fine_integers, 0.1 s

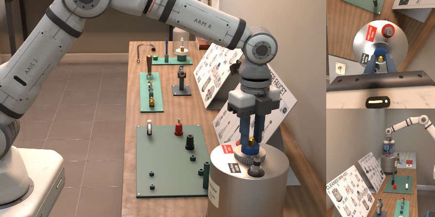R 658 63 1042, 1 -1 -100, 85 53 1, 26. Camera 546 -947 1556, -8 91 -40, 100 10 1
65776,6342,104180,15179,27364,-2,2585

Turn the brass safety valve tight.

65790,6308,104192,8525,30122,39,2584
